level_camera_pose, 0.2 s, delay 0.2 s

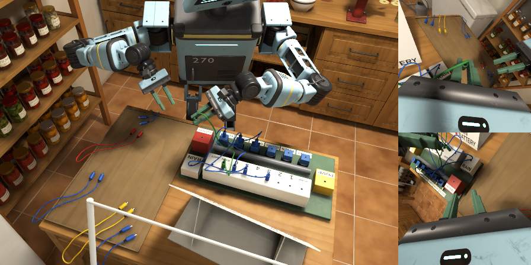R -112 808 893, 48 75 -46, -84 25 -48, 31. L -4 781 788, -82 53 -24, -41 -24 88, 13. Base. Camera 1023, 1 73 68, 100 -1 0
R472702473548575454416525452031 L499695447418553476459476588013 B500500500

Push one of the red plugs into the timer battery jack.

R463708479537586465408530475031 L497700441433564462449497586000
